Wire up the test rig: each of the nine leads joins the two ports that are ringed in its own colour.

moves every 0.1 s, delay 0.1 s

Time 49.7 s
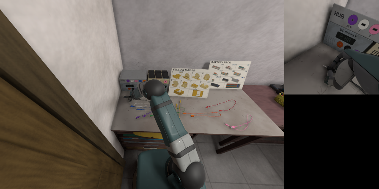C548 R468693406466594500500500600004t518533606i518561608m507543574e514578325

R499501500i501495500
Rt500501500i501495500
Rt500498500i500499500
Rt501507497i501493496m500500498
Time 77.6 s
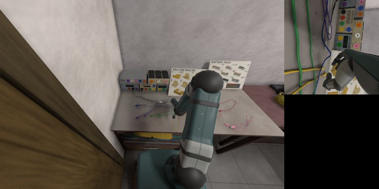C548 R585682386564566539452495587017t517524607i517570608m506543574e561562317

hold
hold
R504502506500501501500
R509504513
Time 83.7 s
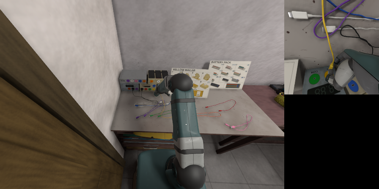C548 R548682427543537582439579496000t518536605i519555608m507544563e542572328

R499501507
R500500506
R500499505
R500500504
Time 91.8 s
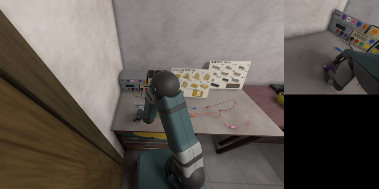C548 R491693353467594499497500600001t518534606i519557608m507544565e520557309

R501502499502517518500m500500501
R501502499502513515500
R501501500501508509500
R501501500501503504500
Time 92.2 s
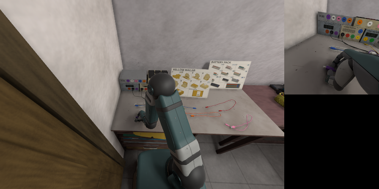C548 R490693353447584510518500598001t518534606i519557608m507544565e518562313

Rm500500501
R500500500
hold
hold
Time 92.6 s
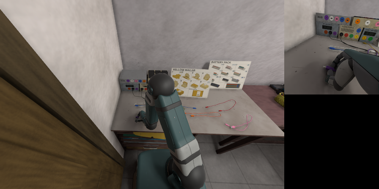C548 R490693353445583511520500598001t518534606i519557608m507544566e518563314

hold
hold
R500500501t500506497i501492496m500500501
Rt501513494i502487492
R500499501t502518490i504482488m500500499
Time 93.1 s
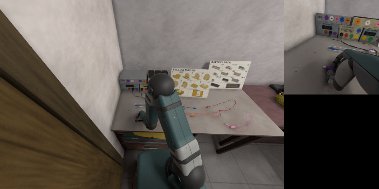C548 R490693353445583511520500598001t518534606i519556608m507544566e518563314

R500492501499501501500i504482487m500501498
R500482503498502502500t502518490i503481487m500500497
R499470515494508505500m500501498
R498463529488515509500m500500498
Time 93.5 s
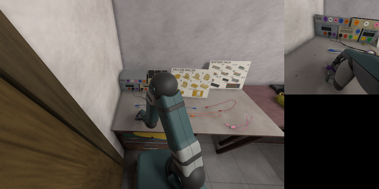C548 R490688354444582511522502598000t517535606i519555608m507545564e520560312

R498467541484522513500t503518489
R498476546482526515500
R498483550481528515500
R498485552481529514500
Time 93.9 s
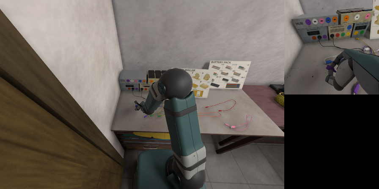C548 R488676371433573513548530583000t517535606i519555608m507545563e526551304

R498486553482529513500
R498488553483530513500
R498495550484531513500
R497503546486531513500
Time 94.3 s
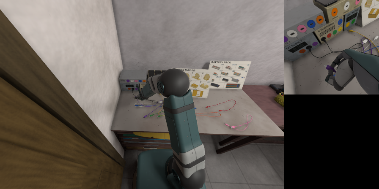C548 R486670393427564525567558547000t518535606i519555608m507545563e526554308

R495514541489532514500
R494523538491532514500
R495529541493529513500
R496529544495524510500
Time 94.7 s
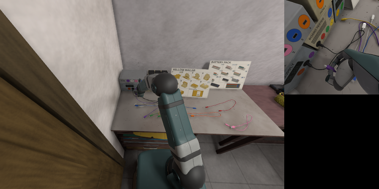C548 R484676410432556547566575506000t518535606i519555608m507545563e523565318

R499522537497516506500
R500513526499508503500
R501505513
hold
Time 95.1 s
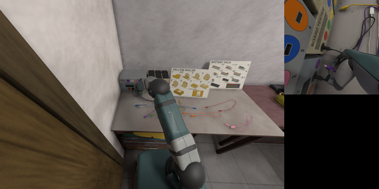C548 R483684424438553557559580490000t518535606i519555608m507545563e520579328

hold
hold
hold
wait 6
R500502503501497498500
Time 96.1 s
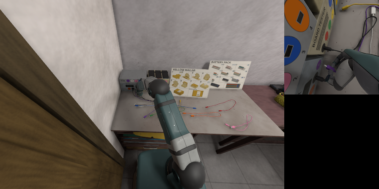C548 R483684425438553557559580491000t518535606i519555608m507545563e520580328

R499503507501493497500
R499504509501493497500
R499502508501496498500
R499501506501498499500
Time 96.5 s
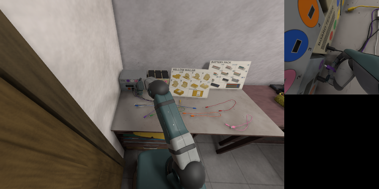C548 R483685427436555553563578496000t518535606i519555608m507545563e520583330

R500500505
R500500505
R499500504
R499500503
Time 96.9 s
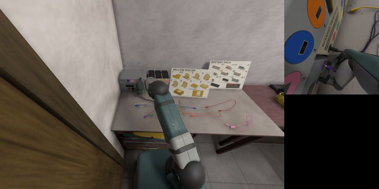C548 R483685429435555553563578497000t518535606i519555608m507545563e520584331

hold
hold
hold
R499498501t502516491i503484490
R499497501t502514492i503486492
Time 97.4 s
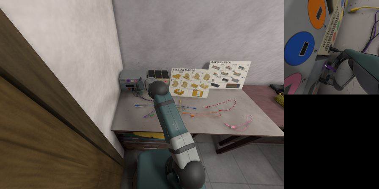C548 R484686430436555553563578497000t517535606i519555608m507545563e520585331

R500496501500500500500t502513493i503487492
R501496501t502512494i502488493
R501496501t502511494
R501496502i502489494
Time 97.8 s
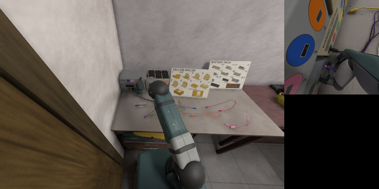C548 R484685429436555554563578496000t517535606i519555608m507545563e521584331

R501495503t501510495
R501495504
R501495505i499489493
hold
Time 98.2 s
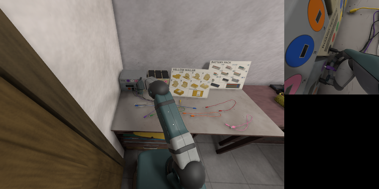C548 R484685429436555554563578496000t517535606i522556609m507545563e521584330

hold
hold
Rt502508496i499490494
R500494504t502507497i499491495
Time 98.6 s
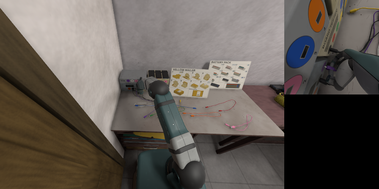C548 R484685429436555554563578496000t516535606i521556609m507545563e521584331

R500494503t502506497i499492495
R500495503t502506498i501493496
R500495503t502505498
R500494503
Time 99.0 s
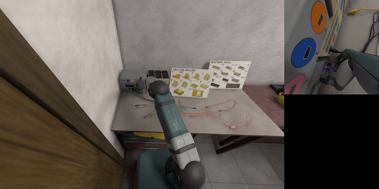C548 R484684429436555554563578496000t516535606i518556609m507545563e521584330

Ri501493496
hold
Rt502504498
hold
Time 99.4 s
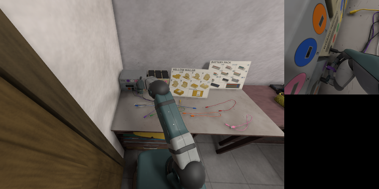C548 R484683429436555554563578496001t516535606i518557609m507545563e521583330

Rt502506498i502492496m500500501
Rt502512494i503487492m500500502
Rt503518490i504481487
R501497505t503519489i505480486m499500500
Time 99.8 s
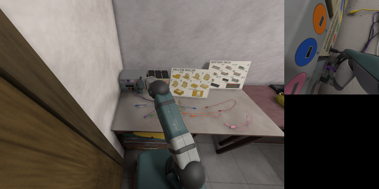C548 R484683429436555554563578496001t517535606i518556609m507545564e521583330

R501498506t503519489m500500499
hold
hold
hold
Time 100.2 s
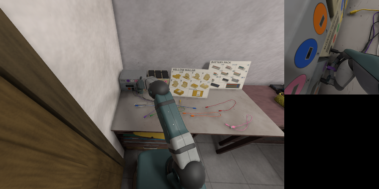C548 R484684430436555554563577496000t515536606i518557609m507545564e521584331

R499496501
R499496497
R499497494
R499497491
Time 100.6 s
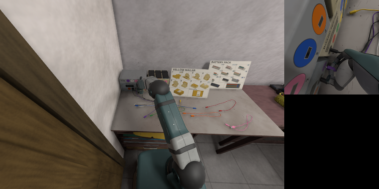C548 R484683429436554554563578496000t516536606i518556609m507545563e521583330

hold
hold
hold
hold
R500500499
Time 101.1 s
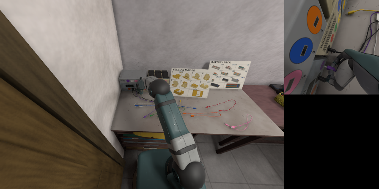C548 R484683427435555553563578497000t516536606i518556609m507545563e521581329

R500501500500501500500
R499503502499503501500
R498505503499504502500
R498505502499504502500
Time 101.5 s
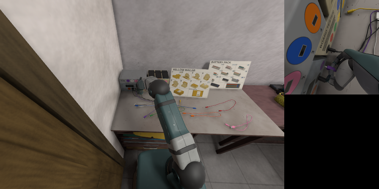C548 R484684428436554555562578495000t516536606i518556609m507545563e521582329

R499503502
R500501503
R500500504
R500500504500501500500
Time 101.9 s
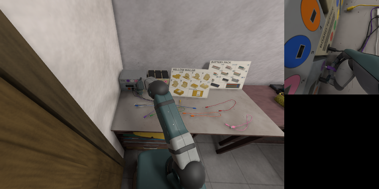C548 R483685429437554556561579492000t516536606i518556609m507545563e520584330

R501500504
R501500503
R500499503
R500498503
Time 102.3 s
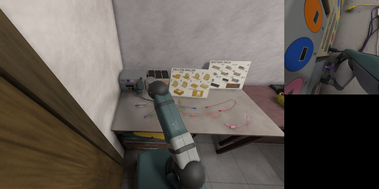C548 R484685430437554556561579492000t516536606i518556609m507545563e520585331

R500498503
R500498504
R500498503
R500498503
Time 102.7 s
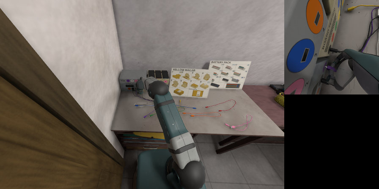C548 R484685430438554557561579492000t516536606i518556609m507545563e520585331

hold
hold
R500498504
R500497505
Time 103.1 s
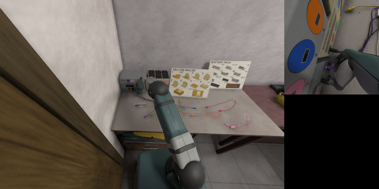C548 R484684430438554557561579492000t515536606i518556609m507545563e521585331

R500497506
R500497506
hold
R500497505
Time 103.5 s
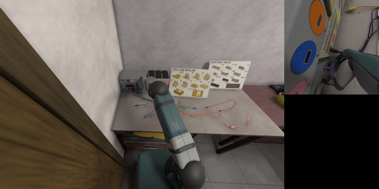C548 R484684431438554557561579491000t515536606i518556609m507545563e521585331

hold
hold
R499497507
R499497508500500500500
